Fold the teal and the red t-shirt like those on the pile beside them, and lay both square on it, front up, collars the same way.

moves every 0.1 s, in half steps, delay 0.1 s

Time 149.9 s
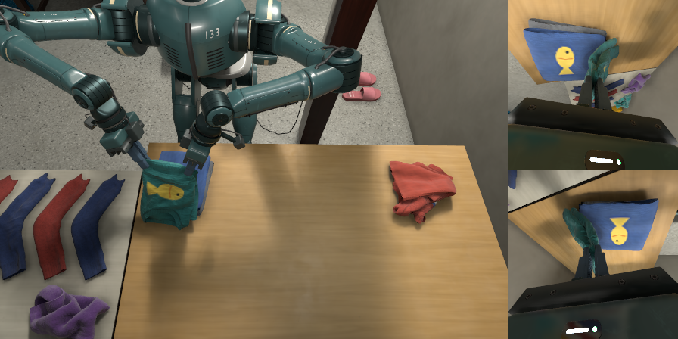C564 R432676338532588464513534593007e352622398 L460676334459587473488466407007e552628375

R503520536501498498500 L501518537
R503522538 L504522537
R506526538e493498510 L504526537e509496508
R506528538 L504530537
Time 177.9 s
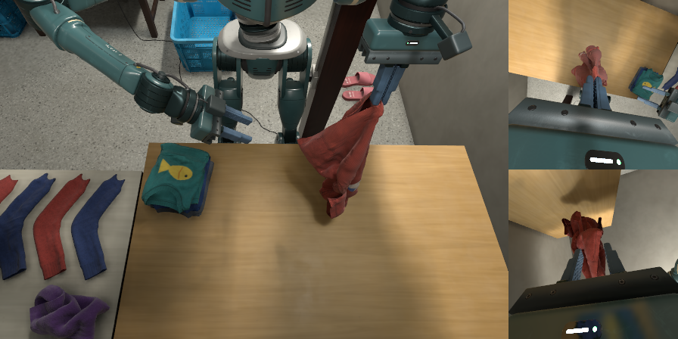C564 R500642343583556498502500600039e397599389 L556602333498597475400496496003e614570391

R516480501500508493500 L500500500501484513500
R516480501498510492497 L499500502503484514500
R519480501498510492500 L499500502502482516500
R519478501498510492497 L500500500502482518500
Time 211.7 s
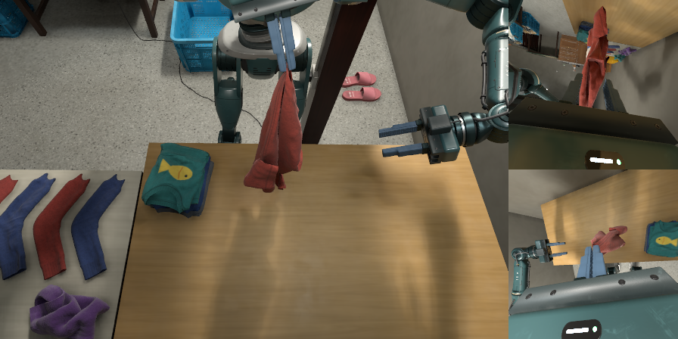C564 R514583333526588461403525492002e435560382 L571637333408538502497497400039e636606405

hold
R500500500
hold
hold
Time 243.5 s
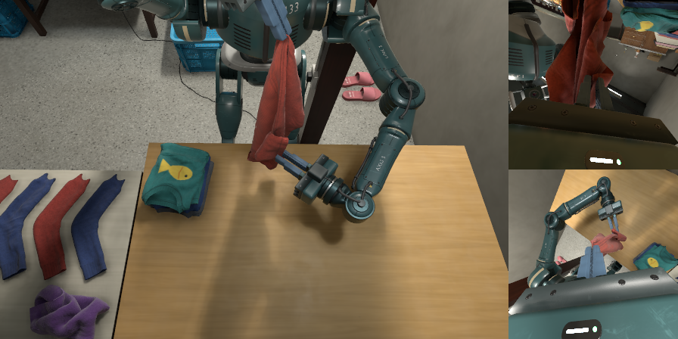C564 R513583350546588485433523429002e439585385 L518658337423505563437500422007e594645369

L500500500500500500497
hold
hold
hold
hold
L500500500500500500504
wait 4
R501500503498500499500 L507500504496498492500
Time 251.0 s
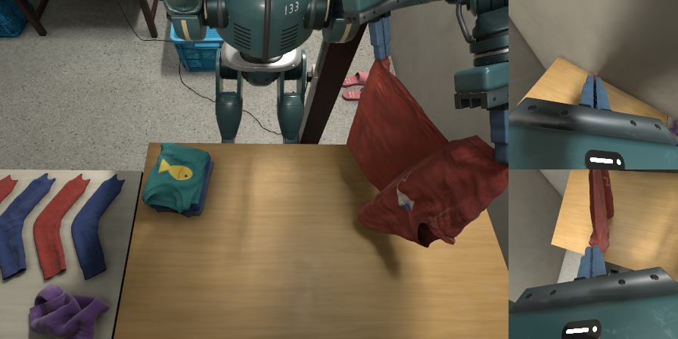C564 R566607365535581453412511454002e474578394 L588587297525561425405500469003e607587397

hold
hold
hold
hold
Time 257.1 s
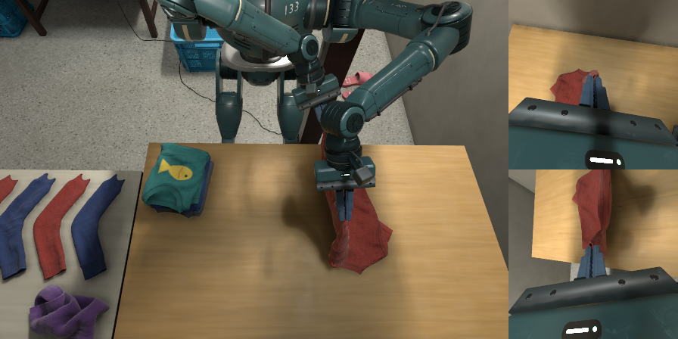C564 R553668362540576448408530474002e468586384 L551653296516577438402519499003e598602379

hold
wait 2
R474522502499502502500e494498501 L473524501501502496500
R447546503498504503500e489502495 L448546501503502492500e452506477
R436554502498504503500 L436558502504504493500e441510472
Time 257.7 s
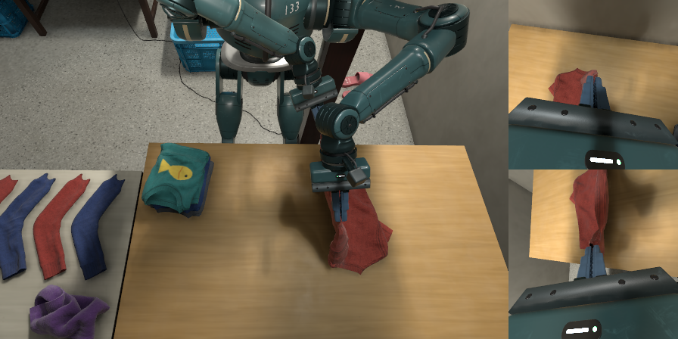C564 R549671362538576447408529475002e468586384 L548656296517577439402521500003e597603378

R439554505499506502500 L435556504503506495500e446516473
R442554507498506503500 L435556507503506495500
R442554507498504503500 L435556507504504493500
R441552506498504503500 L435556507504504493500
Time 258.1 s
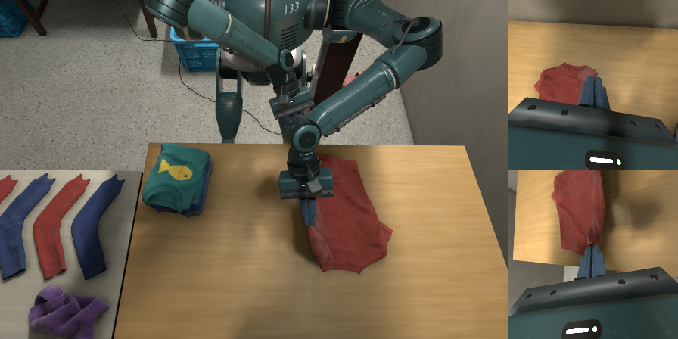C564 R535684363535576445406527477002e463591379 L532670297519578441404526504003e581607371

R442550507499504502500 L436552505502506494500
R445546506499504502500 L438550506502506494500
R446542505498504503500 L438548506503506495500
R449536504498504503500e486524485 L441544506503504495500
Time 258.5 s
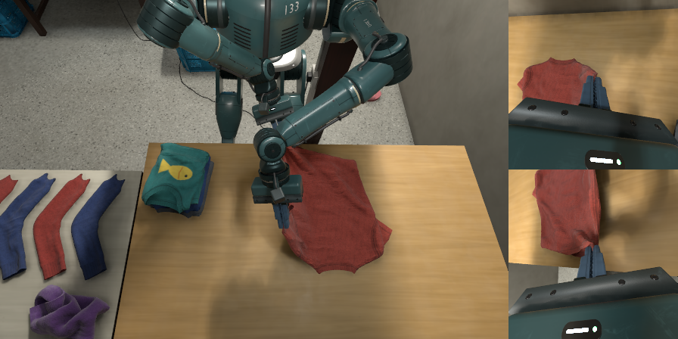C564 R524693365533575443406526479002e460596375 L520680298520578441405530507003e571612368

R451532505499504502500e483522489 L443540505503504495500
R453530505499504504500e485520490 L445536506502504497500
R456526504499504504500e487518491 L446534505502506497500
R457522502499504504500 L449532504
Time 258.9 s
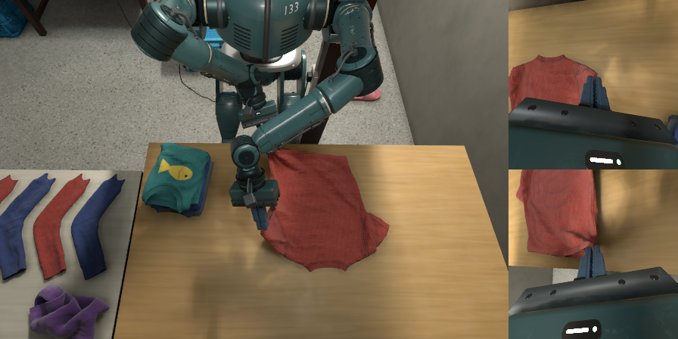C564 R513701366529575441404523482002e456602372 L506689299521579443406533512003e556621367

R459522504499504504500e471526485 L452530504499504497500
R462520503499504504500e461536483 L453528505499504497500
R463518504e454540486 L454524503501506496500
R466516504499502504500e455538489 L456522504
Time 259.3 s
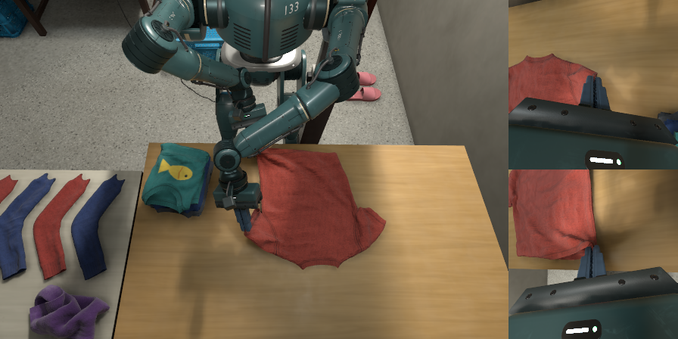C564 R504705366526576440403521484002e448609369 L496695300521579442408536515003e546627368

R467514502501504506500e452538492 L459522504501504498500e463540509
R470512501e452536496 L462520503501504498500e464540510
R470510501501502503500e452532499 L464518503501504498500
R473508501499502504500e461528500 L463514501499504497500
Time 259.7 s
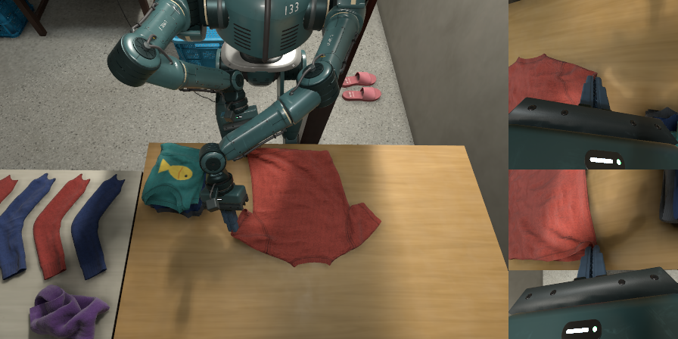C564 R497708367523577440403518486002e438617368 L488699301521579442409537517003e538635370

R477508502e470522501 L467514502e464536517
R487504501e484510502 L482510502501502498500e481528507
R494502501500502500500e493506500
Re498502499
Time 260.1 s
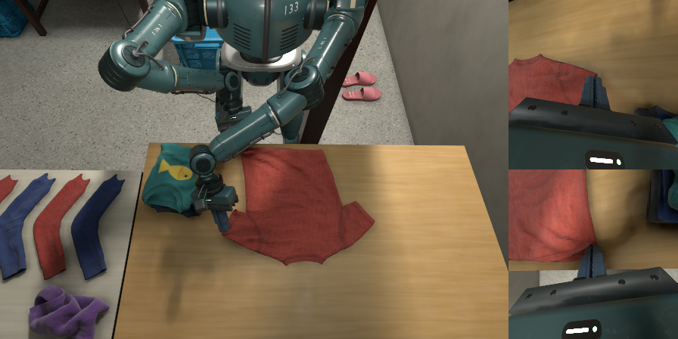C564 R494709367521577440402517487002e433620368 L483701301521579442409538519003e533640372

hold
hold
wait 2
L494502501501502506500
L487502501505506511500
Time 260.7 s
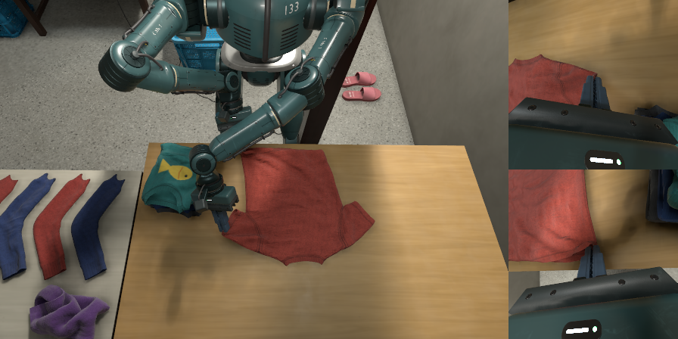C564 R494709367521577440402517487002e433620368 L483701301521579442409538519003e533640372

L484502502507508514500
L483502503507508514500
L482504505509510516500
L481504504509510518500
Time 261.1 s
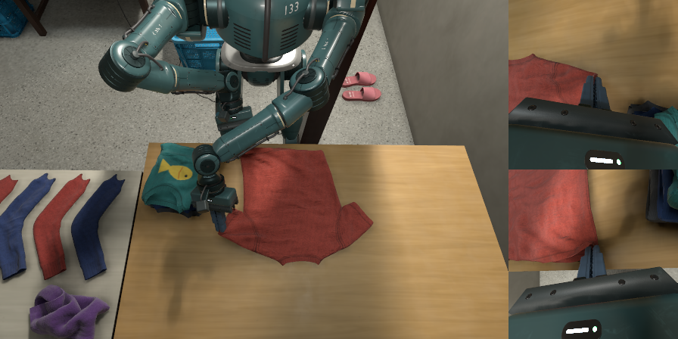C564 R494709367521577440402517487002e433620368 L480702302511583445407528525003e536639371

L479504503509510518500
L478504504509510518500
L479504505509512518500
L479504505508512520500
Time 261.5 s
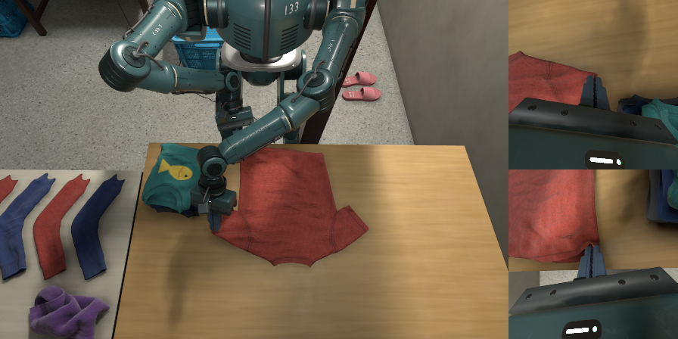C564 R494709367521577440402517487002e433620368 L476702303496587451407514533003e540640369

L482504505509510518500
L482502505509508516500
L485502504507508514500
L486502503505508513500
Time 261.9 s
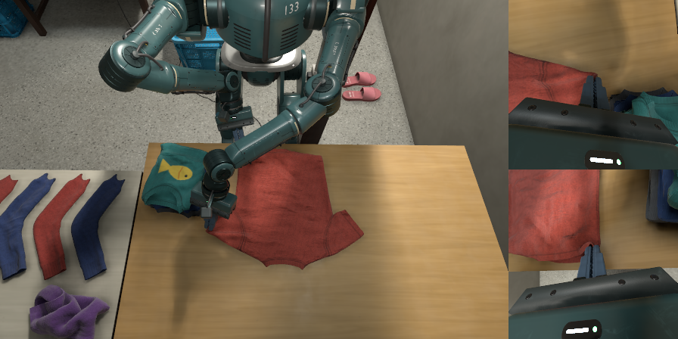C564 R494709367521577440402517487002e433620368 L472703304481588457409500541003e544641368

hold
hold
hold
hold
hold
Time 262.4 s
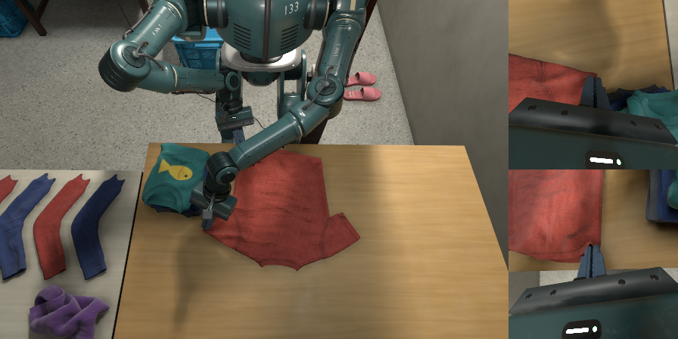C564 R494709367521577440402517487002e433620368 L470703304474588460410493544003e546643368

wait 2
R500502500500500500510e496506499
R500502500500500500507e490514500
R500502500e483520500
R500504500e486518500
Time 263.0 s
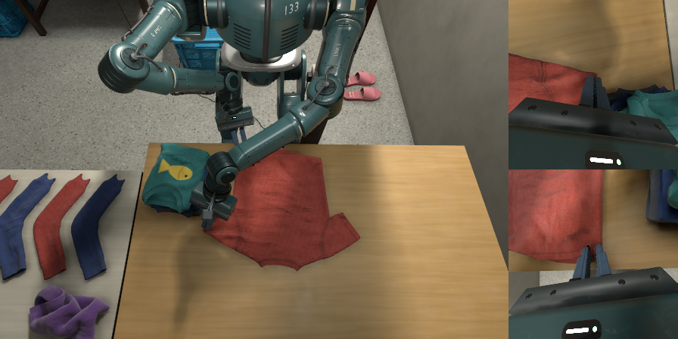C564 R494709367521577440402517487012e432621368 L470703304474588460410493544003e546643368

Re487518501
Re484518502
R498498503
R499494509500500500505
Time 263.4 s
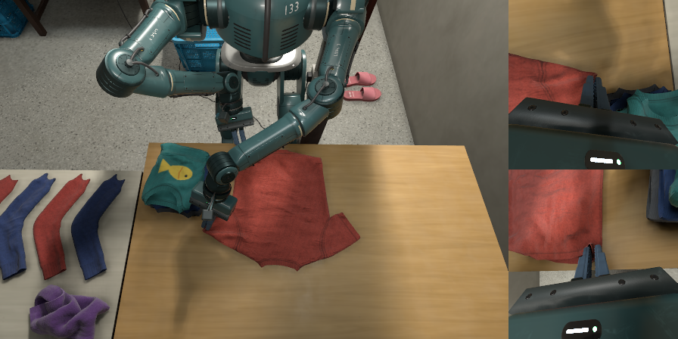C564 R494709367521577440402517487008e429625368 L470703304474588460410493544003e546643368

R499492512
R499496509
hold
hold
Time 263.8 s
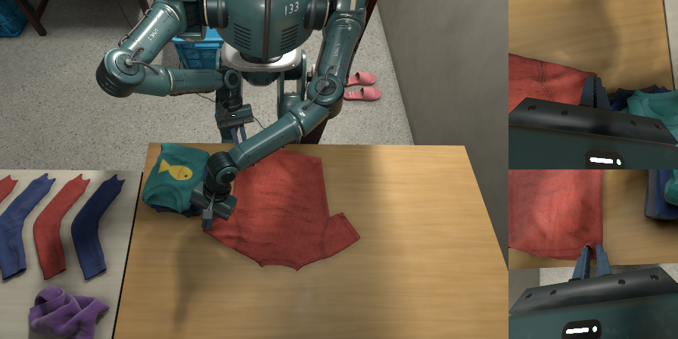C564 R494708369521577440402516487013e429625368 L470703304474588460410493544003e546643368

R500500500
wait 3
R501500503506500502509
R499500504512502503506
R501498506517502504500
R501498506518502505496
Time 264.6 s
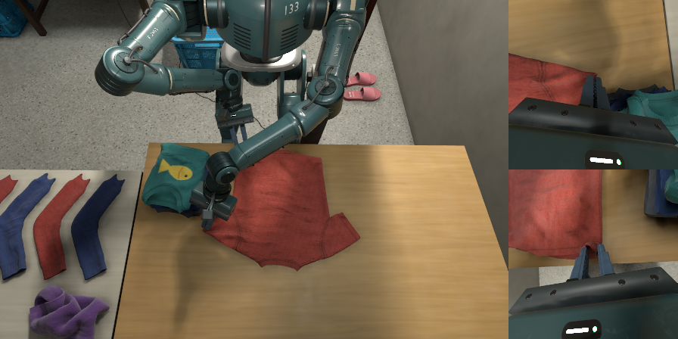C564 R494708370520580443402516489019e429624369 L470703304474588460410493544003e546643368

R499496504520504506500
R499494504520504506500
R499492504523504506500
R498488503524504507503
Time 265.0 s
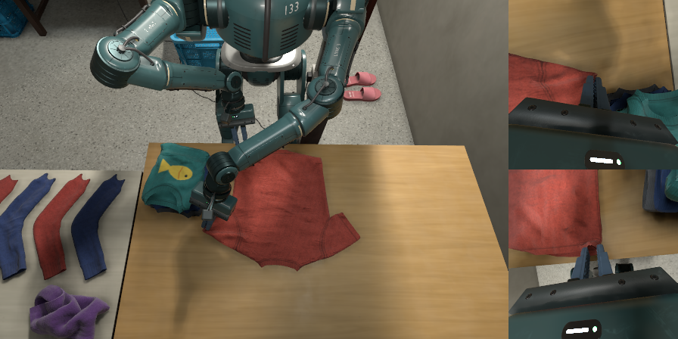C564 R494707371514589457401513494015e428617371 L470703304474588460410493544003e546643368

R497482501523506508500
R497478501522506507503
R497476498522506507500
R496476495522506507500
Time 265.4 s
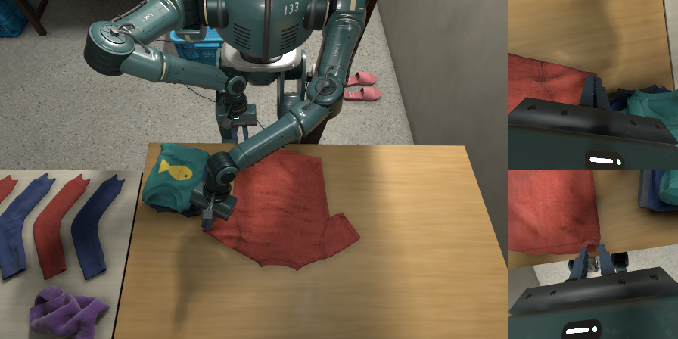C564 R493703371508596472400508499020e427610373 L470703304474588460410493544003e546643368

R498478492520506506500
R500482486517504507504
R500484483516504508500
R501486484514502507500e507492500
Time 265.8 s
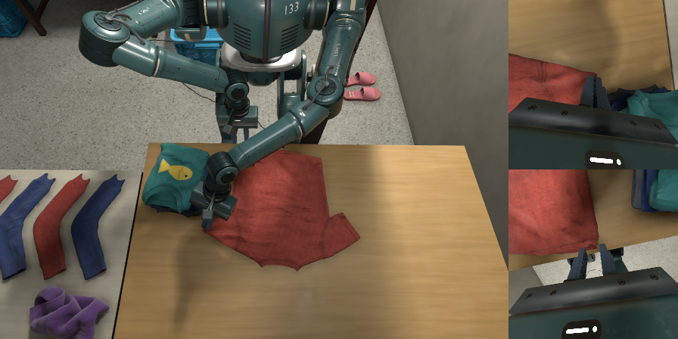C564 R493699369503599484400504504024e426608374 L470703304474588460410493544003e546643368

R502492489508502503500
hold
R498500499500500500500
hold
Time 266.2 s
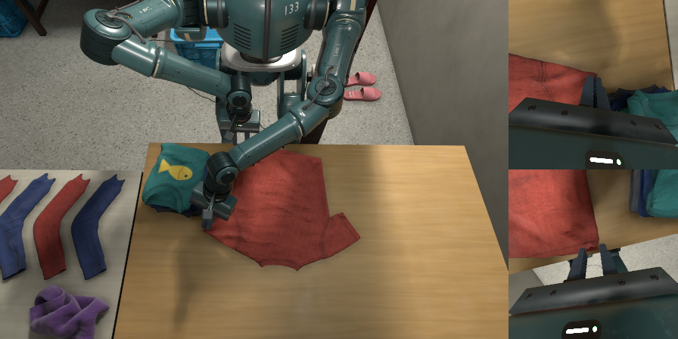C564 R493697367500600491400500505024e427607374 L470703304474588460410493544003e546643368

hold
R500510500503500499500
R500522500504500501500
R499528497504500501500
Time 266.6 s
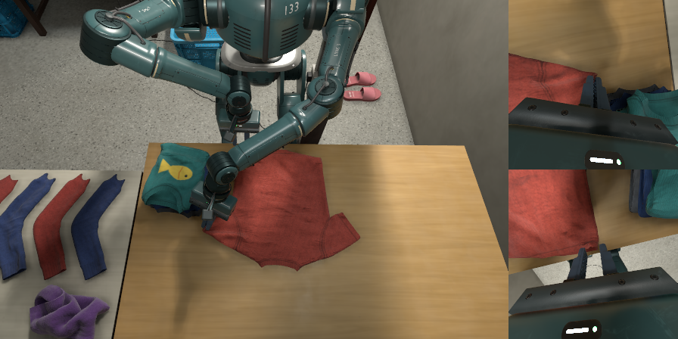C564 R493699367500600493400500505024e428609374 L470703304474588460410493544003e546643368

R501530496506500499500
R499532497507500500500
R499532497507500500500
R499530497506500499500
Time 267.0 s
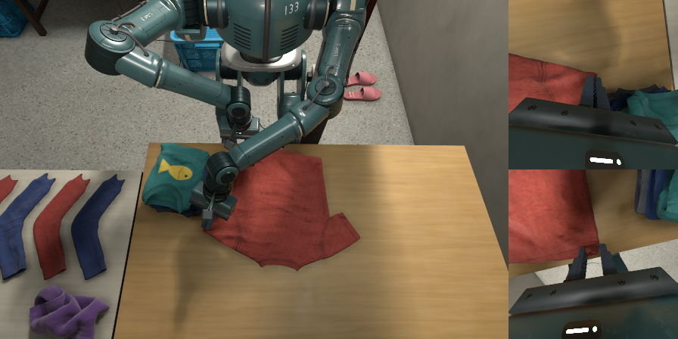C564 R493705366500600497400500505024e428614371 L470703304474588460410493544003e546643368

R499524497504500501500
R500514500
R500504500
hold
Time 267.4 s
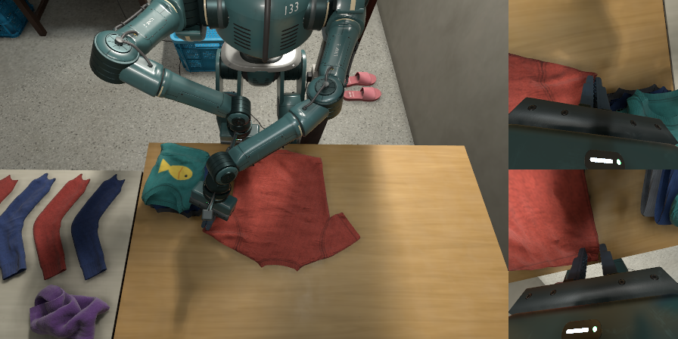C564 R493710366499600500400499505024e429616370 L470703304474588460410493544003e546643368

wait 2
R500502500
R500508500
R500514500
R500518500
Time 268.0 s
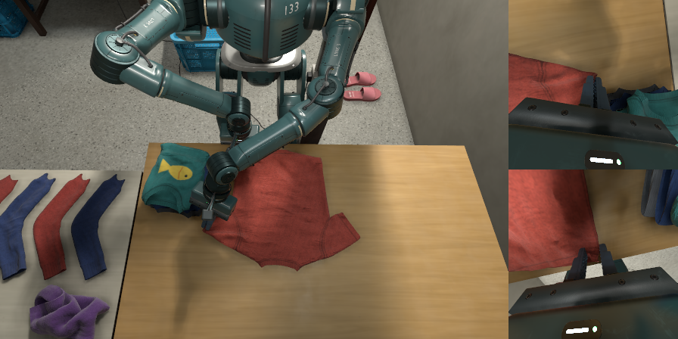C564 R493710366499600500400499505024e429617370 L470703304474588460410493544003e546643368

R500518500
R500514500
R500510500
hold
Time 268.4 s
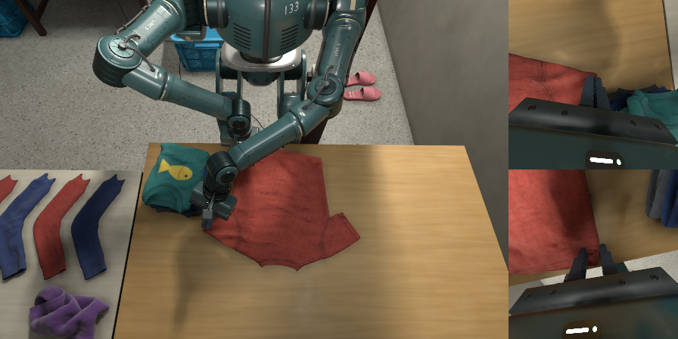C564 R493713366500600499400500505024e430618370 L470703304474588460410493544003e546643368

R500506500501500498495
hold
R500506500502500501497
R502504501
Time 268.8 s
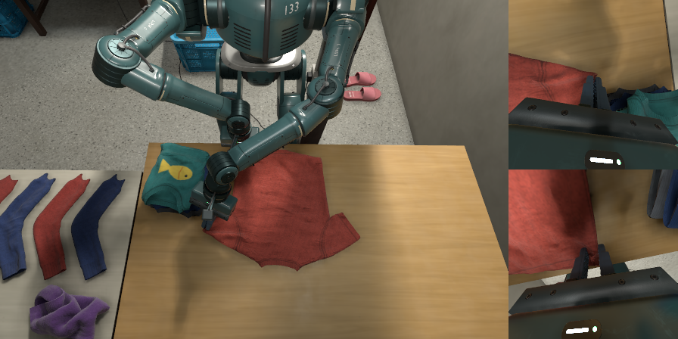C564 R493713366501600500400501505019e429618370 L470703304474588460410493544003e546643368

R502506501501502503496
R502506501
R502504501500500500497
hold
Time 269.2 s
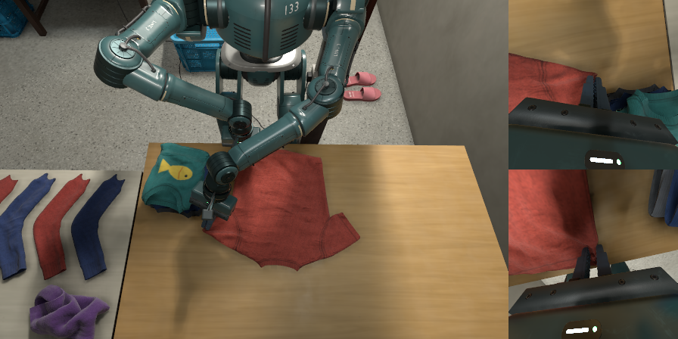C564 R494713366500600500400500506013e430618369 L470703304474588460410493544003e546643368

R502506501500500500497
hold
R502506501502500501497
R504504501
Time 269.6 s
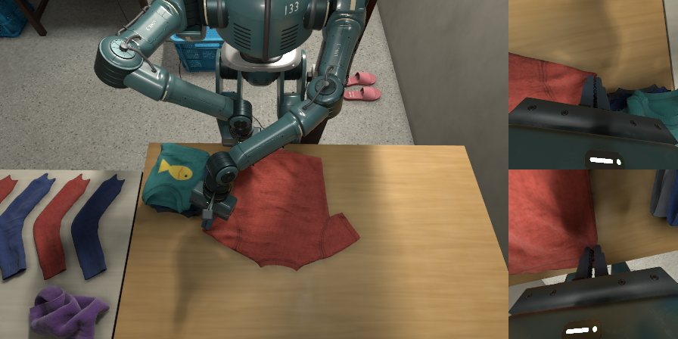C564 R494713366500600500400501506006e430619369 L470703304474588460410493544003e546643368

hold
R503506499
R503506499
hold
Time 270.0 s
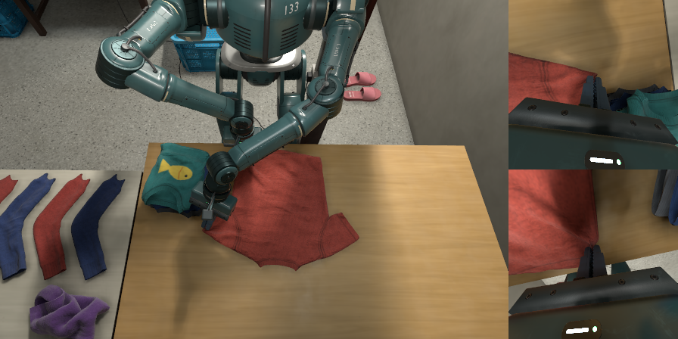C564 R495713366500600500400500506003e431619369 L470703304474588460410493544003e546643368

hold
R502504501
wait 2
R502500501499500502500 L502488501502498501500
R502494501 L503476499502496504500
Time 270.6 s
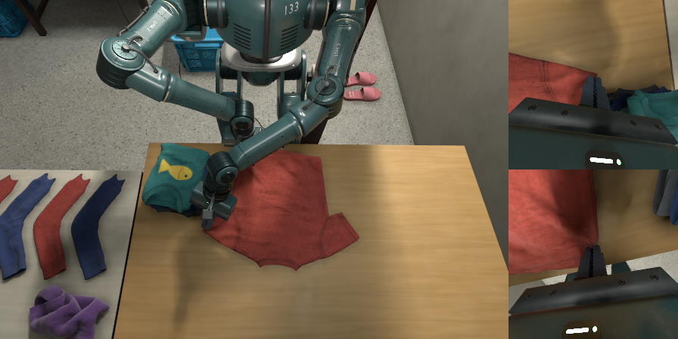C564 R495713366500600500400500506003e431619369 L470703304474588460410493544003e546643368

R503490499499500504500 L507468500504496505500
R506488499501500506500 L512468501504496505500
R507486500501500506500 L517466500504494505500
R507484500499500504500 L523466498506492506500
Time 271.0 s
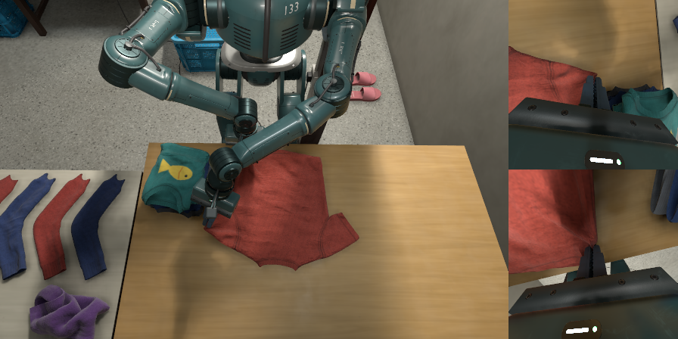C564 R496711366497600500400497506003e433617369 L472696304473588461409489540003e549639367

R508484498500498507500 L529468500506490506500
R510486500500498507500 L536468500504490508500
R514486500499500509500 L544472499506490509500
R517486500500500510500 L549474499508490510500
